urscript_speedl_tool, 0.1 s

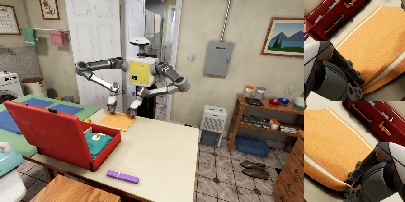R -306 658 1217, 0 100 -4, -12 -4 -99, 2, tips 16 38 135, 27 56 136, 7 57 136, -11 43 69. L -131 657 1161, -2 100 -3, 49 3 87, 3, tips 16 -38 136, 26 -57 136, 8 -57 137, -11 -44 71. Base. Camera 1497, 2 40 92, 100 -4 0

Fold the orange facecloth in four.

speedl(in_tool([-0.003, 0.002, -0.006, 0.00, 0.00, 0.00]), a=5) # right
rq_move(255) # right
set_thumb([0.000, 0.000, 0.000]) # right
set_index([0.000, 0.000, 0.000]) # right
set_middle([0.000, 0.000, 0.000]) # right
set_ring([0.000, 0.001, -0.018]) # right
speedl(in_tool([0.000, -0.003, -0.003, 0.00, 0.00, 0.00]), a=5) # left
rq_move(255) # left
set_thumb([0.005, -0.043, -0.016]) # left
set_index([-0.007, 0.021, -0.010]) # left
set_middle([0.000, 0.021, -0.012]) # left
set_ring([0.000, 0.000, -0.010]) # left
set_base([0.000, 0.000, 0.00])
